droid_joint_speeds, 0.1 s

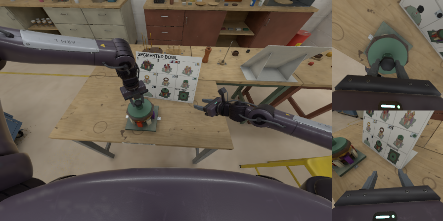R joints 61 81 -90 122 -11 -10 -106, 510 -194 140, 64 51 -57, 62 -78 0, 60. L joints 117 29 -127 100 -64 19 6, 498 152 165, 0 0 -100, 47 -88 0, 43. Torso joints 743. Base. Head 0 56. Camera 127 -1 642, 56 0 -83, 0 -100 0

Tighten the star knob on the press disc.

[0.02, 0.00, 0.01, 0.01, -0.03, -0.01, 0.02, 0.46, -0.11, 0.08, 0.17, -0.03, -0.17, -0.06, -2.08, 0.70, -0.007, 0.000, 0.000, 0.00, 0.00, 0.00]
